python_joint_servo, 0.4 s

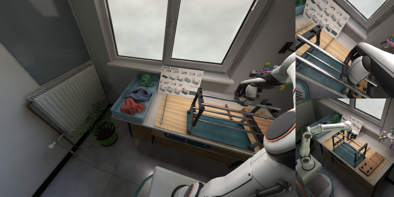R joints 29 10 87 -7 74 -53, 584 -224 301, -21 1 -98, 98 0 -21, 0, tips 25 52 153, 26 83 156, 9 64 89, -14 61 80, -31 59 73. Torso joints 458. Base. Camera 21 180 731, 70 22 -68, 29 -96 0
arm.servo_j([0.506, 0.168, 1.512, -0.121, 1.284, -0.928])
arm.gripper.move(0.000)
arm.move_thumb(0.025, 0.052, 0.153)
arm.move_index(0.026, 0.083, 0.156)
arm.move_middle(0.009, 0.064, 0.089)
arm.move_ring(-0.014, 0.061, 0.080)
arm.move_little(-0.031, 0.059, 0.073)
torso.move(0.458)
base.move(0.000, 0.000, 0.000)

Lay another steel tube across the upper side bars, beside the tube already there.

arm.servo_j([0.503, 0.163, 1.524, -0.120, 1.269, -0.916])
arm.move_thumb(0.026, 0.064, 0.148)
arm.move_index(0.028, 0.069, 0.149)
arm.move_ring(-0.014, 0.062, 0.079)
arm.move_little(-0.030, 0.059, 0.073)
